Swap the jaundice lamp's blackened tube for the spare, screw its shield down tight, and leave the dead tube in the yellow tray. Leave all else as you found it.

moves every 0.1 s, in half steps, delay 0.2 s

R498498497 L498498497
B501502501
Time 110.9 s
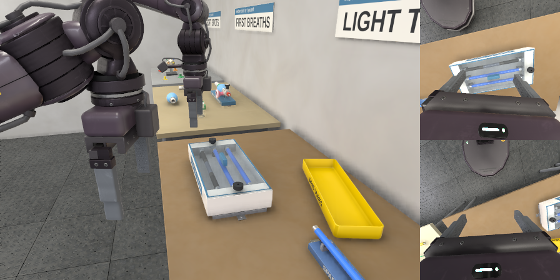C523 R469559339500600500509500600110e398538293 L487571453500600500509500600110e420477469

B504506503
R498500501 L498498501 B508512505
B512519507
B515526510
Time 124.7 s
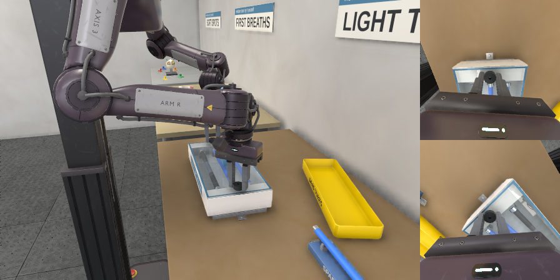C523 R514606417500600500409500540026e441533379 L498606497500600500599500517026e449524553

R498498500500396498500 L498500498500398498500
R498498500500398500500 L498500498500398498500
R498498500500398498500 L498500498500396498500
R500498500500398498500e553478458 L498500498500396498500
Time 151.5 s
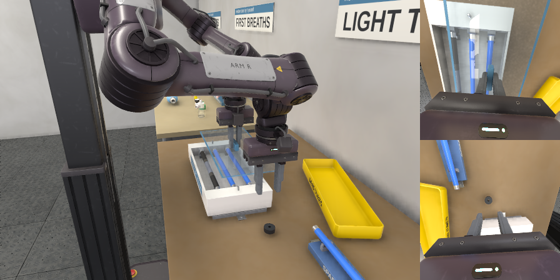C523 R529597397500600500402500481028e473518348 L518601473500600500598500519012e491511537

R446500589e539506520 L562498588
R443502593e545512531 L562498590
R442502595e549516540 L562498590
R442500595e551518551 L562498588
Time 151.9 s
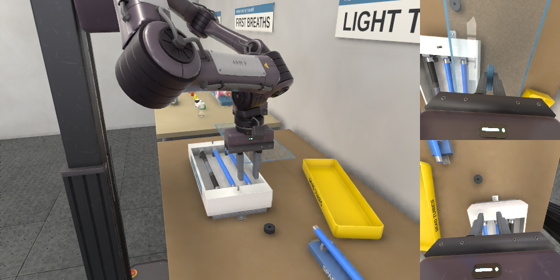C523 R519598415500600500402500481028e480518350 L533601492500600500598500519012e490505546

R443500593e553518560 L562498588
R443500593e555516570 L562496588
R444502589e554514578 L560496587
R448506579e548510577 L556498578
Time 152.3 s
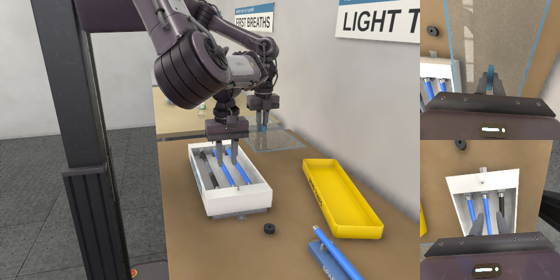C523 R506598436500600500402500481028e490521361 L547601512500600500598500519012e491500550

R456512567e539506569 L546498564
R468518547e529500551 L530496545
R480522527e513500529 L517494526
R490520510 L506496509
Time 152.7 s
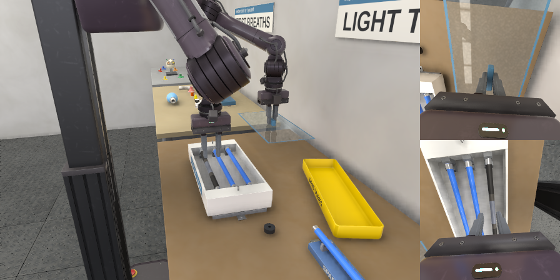C523 R497600452501600500402501481028e501524377 L559601529500600500598500519012e495497547

R494514501
hold
hold
R500498498
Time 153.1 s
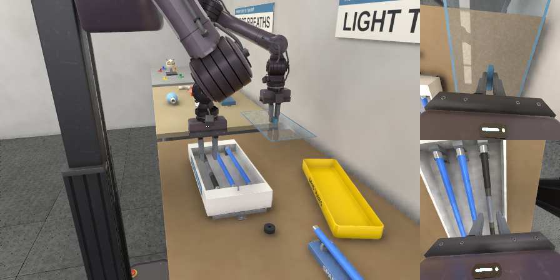C523 R495604455500600500402500481028e502524381 L561600531500600500598500519012e496496546

hold
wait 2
L496496497
R498500498 L496496497
L496498497
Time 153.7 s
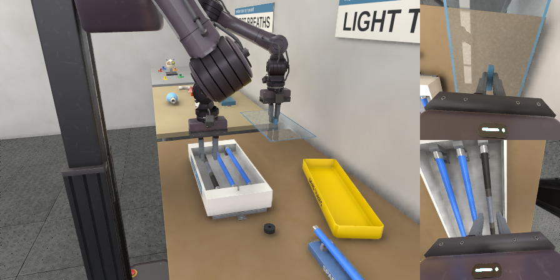C523 R495604455500600500402500481028e502524380 L561600531500600500598500519012e496496546

L496498497
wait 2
R498502498
R498508498
R498518498
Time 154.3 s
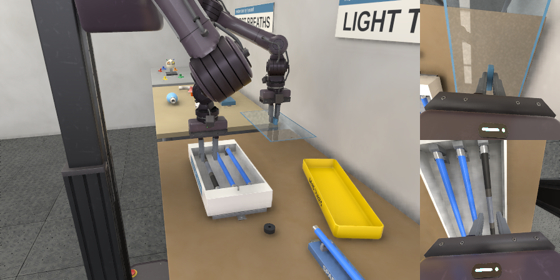C523 R495604455500600500402500481028e502524380 L561601531500600500598500519012e496496546

R498524498
R498526498
R498524500
R498518500
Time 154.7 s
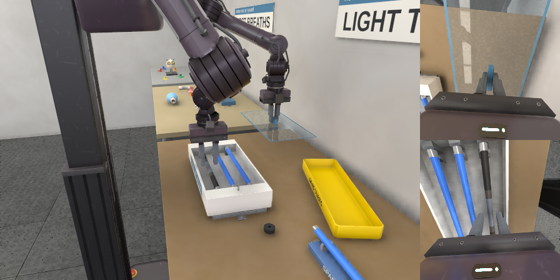C523 R495609454500600500402500481028e501524380 L561601531500600500598500519012e496496546

R498512500
hold
hold
hold
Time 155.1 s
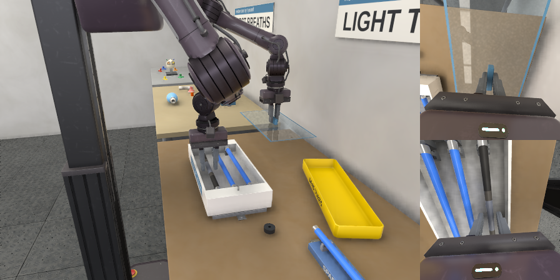C523 R495613454500600500402500481028e501524380 L561601531500600500598500519012e496496546

R498498498500500500471
hold
hold
R498500500
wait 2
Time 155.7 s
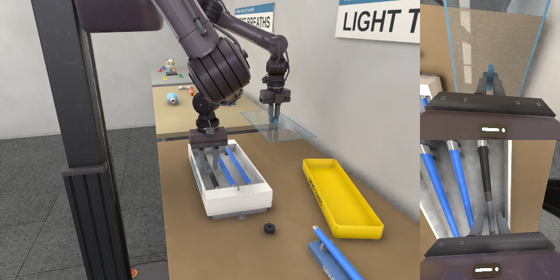C523 R495613454500600500402500481025e501524380 L561601531500600500598500519012e496496546

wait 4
R500496498
R500494498
R500486498
R500478498
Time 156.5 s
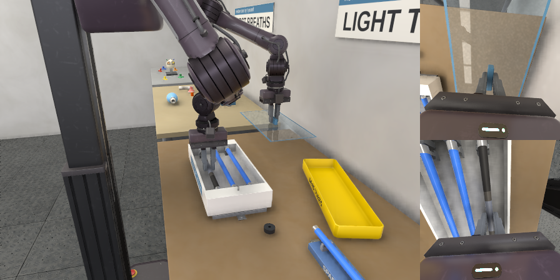C523 R495613454500600500402500481014e501524380 L561601531500600500598500519012e496496546

R500464498
R496464497
R498458498
R507452497e525486509
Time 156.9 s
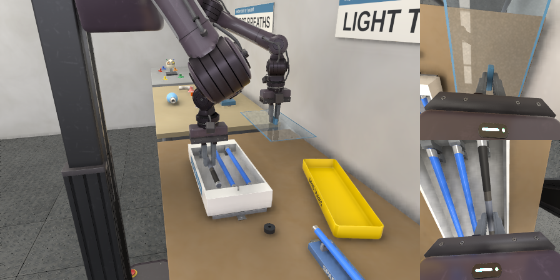C523 R495608454500600500402500481014e501524379 L561600531500600500598500519012e496496546

R526456493500502500500e546470505
R545466487500504500500e555456499
R569480479500506500500e559442489
R589492473500508500500e556436485
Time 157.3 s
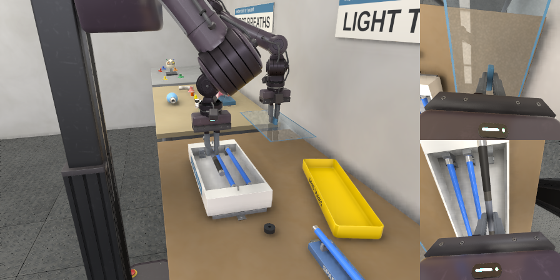C523 R499598453501600500402501482014e506521380 L561601531500600500598500519012e496497546

R600498469500510500500e540448482
R604500468500510500500e522464482
R604500468500510500500
R604500470500510500500
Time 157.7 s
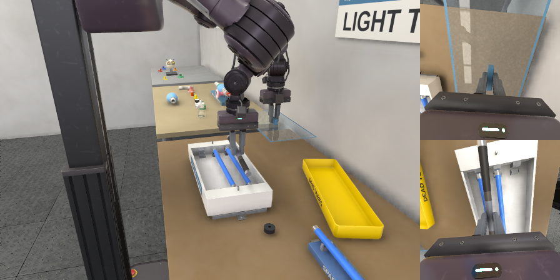C523 R520597447500600500401500489014e517509377 L561601531500600500598500519012e496497546

R604500470500508498500
R604500470500510498500
R602504469500510500500
R600512471500510500500
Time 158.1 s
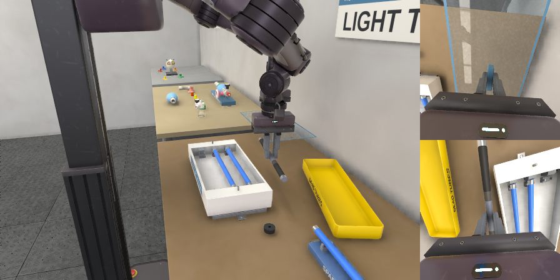C523 R543598441500600500400500496014e520504374 L561601531500600500598500519012e496496546

R598522470500510498500
R593530474500508498500
R584534476500508498500
R569536479500508498500
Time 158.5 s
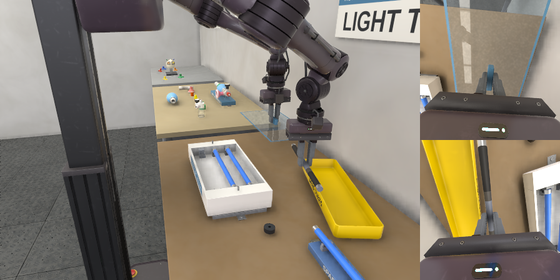C523 R566602434500600500400500504014e523502380 L561601531500600500598500519012e496496546

R550528483498506498500
R531516490
R513506494
R501500496500502500500
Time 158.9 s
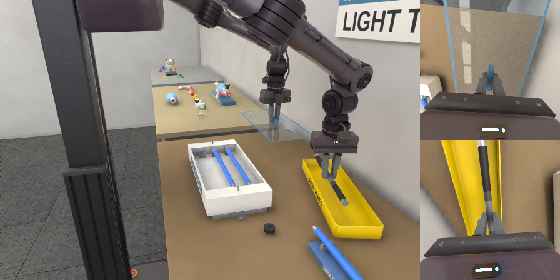C523 R581609430500600500400500508014e526502393 L561601531500600500598500519012e496496546

hold
hold
hold
hold
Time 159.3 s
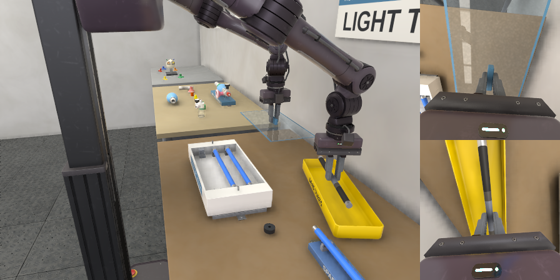C523 R582610430500600500400500509014e526502398 L561601531500600500598500519012e496496546

R492496500
R490494500
hold
hold
hold
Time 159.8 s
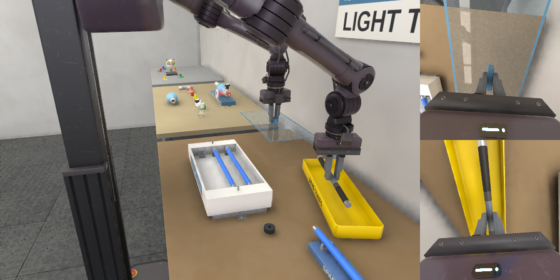C523 R582610430500600500400500509014e526502397 L561601531500600500598500519012e496496546

R495506497
R495516495
R495528493500498500500
R493538493
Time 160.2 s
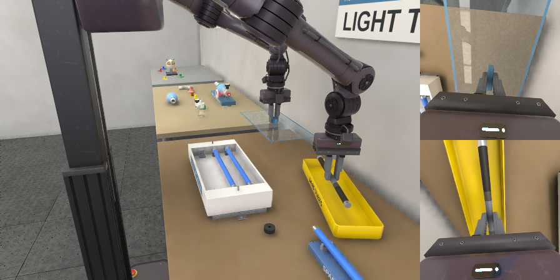C523 R582610430500600500400500509014e526502398 L561601531500600500598500519012e496496546

R491534496501500496500
R492520498
R493508493e488502540 Le504500489
R493500493500500502500e492496531
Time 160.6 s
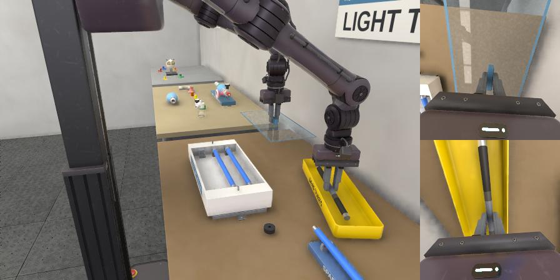C523 R582619429501600500400500508014e523505410 L561601531500600500598500519012e496496546

R477504491499500506515e496498499
Re489508516
Re498504489
R494494499e488506528
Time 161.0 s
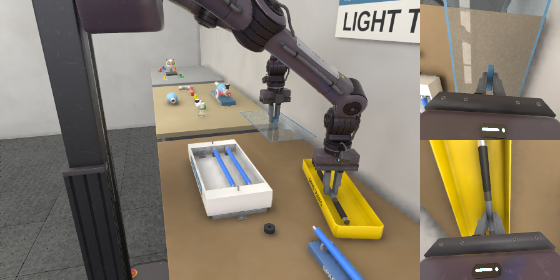C523 R582621429500600500400500509014e522506413 L561601531500600500598500519012e496496546

Re489504533
R492494498e489502535
Re489502535
Re489502535
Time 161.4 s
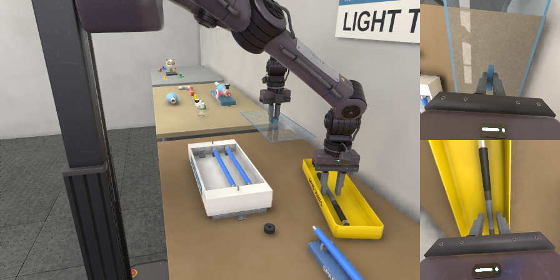C523 R582621429500600500400500509029e522506412 L561601531500600500598500519012e496496546

Re489502535
Re489502535
Re489502535
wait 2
R494492499
R500480498500500498500e502502482
R495470497e502506458
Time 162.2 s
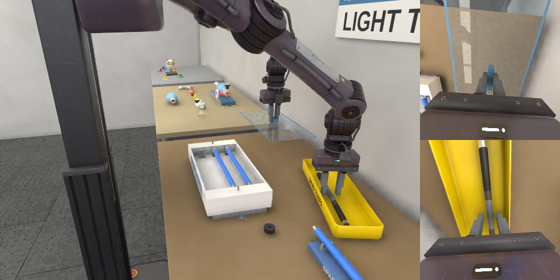C523 R582621429500600500400500508029e522506412 L561601531500600500598500519012e496496546

R484462491500498500500e503510431
R481452484e499506422
R484448468502498500500e497502424
R481454451502494500507
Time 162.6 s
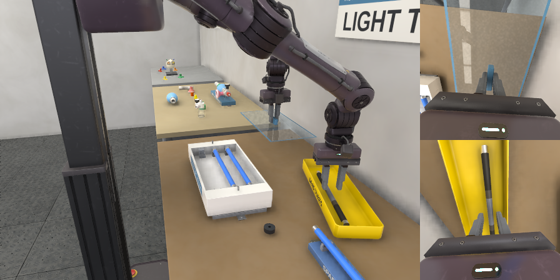C523 R581615427500600500400500508029e522508401 L561601531500600500598500519012e496496546

R477470430500492500500
R474486413500490500500
R470498404500490500500
R471500400502490500500
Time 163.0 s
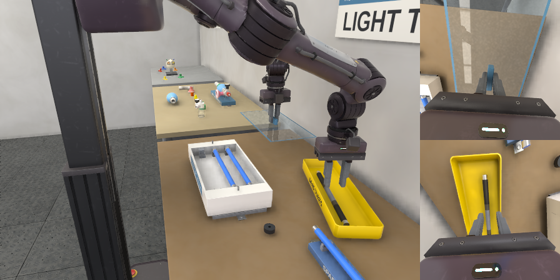C523 R577607415501600500400501504030e519508381 L561601531500600500598500519012e496496546

R471500400502488500500
R471500400500488500500
R471502400500490500500
R471502400500490500500
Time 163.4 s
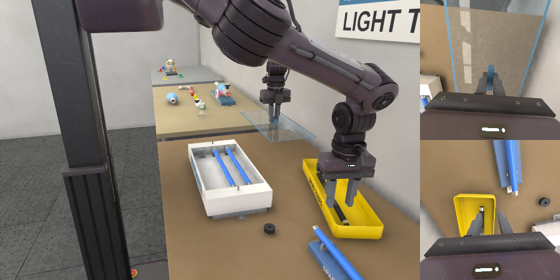C523 R571608393500600501400500495036e512506363 L561600530500600500598500519012e496496546

R471500400500490500500
R470500402500490500500
R473500411500490500500
R475500422498492500500
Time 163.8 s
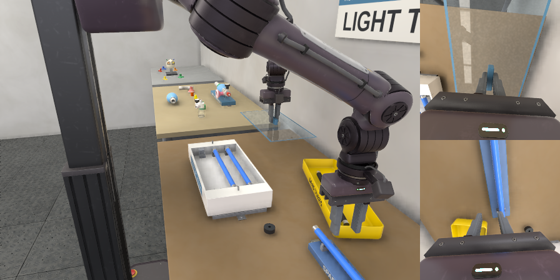C523 R565608367500600501401500486036e503500348 L561600530500600500598500519012e496496546

R481498443498494500500
R488498467500496500500
R493498486
R495498495
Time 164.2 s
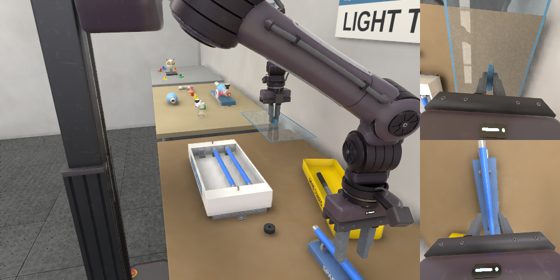C523 R561609355500600500402500481036e500498344 L561600530500600500598500519012e496496546

hold
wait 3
R499498504
hold
hold
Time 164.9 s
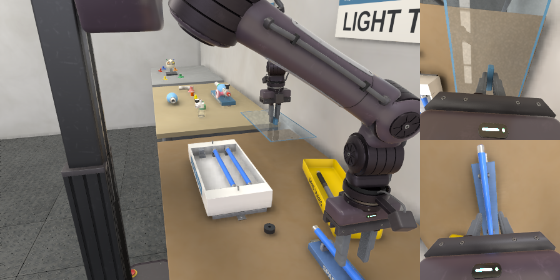C523 R561609353500600500402500481036e499497344 L561600530500600500598500519012e496496546

R498502500
R500508500
R502518500500498500500
R504526501
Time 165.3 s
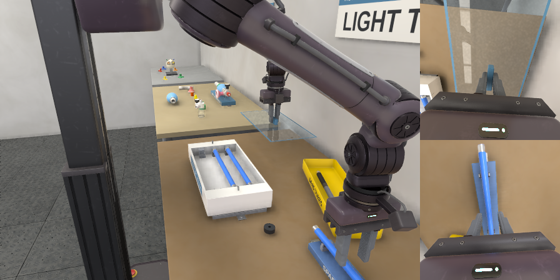C523 R561609353500600500402500481036e500498344 L561600530500600500598500519012e496496546

R502528500
R500524500
R498518500
R498510502
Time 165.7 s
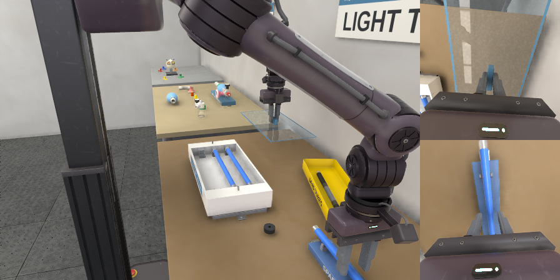C523 R562615353499600501402500480036e502501348 L561600530500600500598500519012e496496546

hold
R496498501
R496496499498500500464
hold
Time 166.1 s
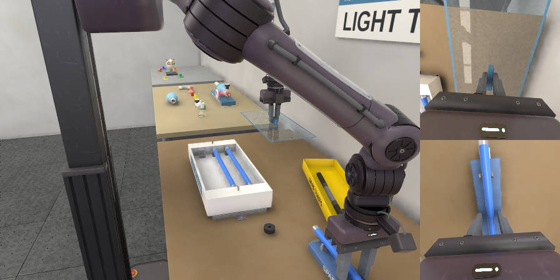C523 R562618353500600500402500480036e503503350 L561600530500600500598500519012e496496546

hold
hold
hold
hold
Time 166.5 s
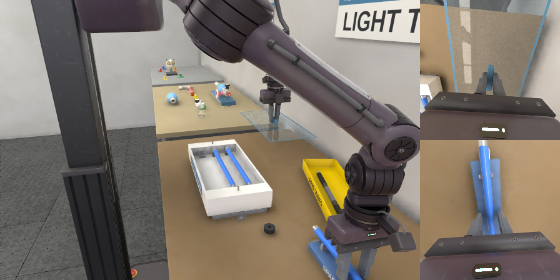C523 R562618353500600500402500480027e503503350 L561600530500600500598500519012e496496546

hold
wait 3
R495494503
R496486501
R498468502
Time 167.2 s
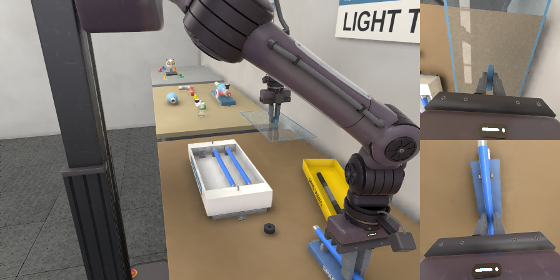C523 R562618353500600500402500480014e503503350 L561600530500600500598500519012e496496546

R497448504
R492434511
R484430521
R469444541
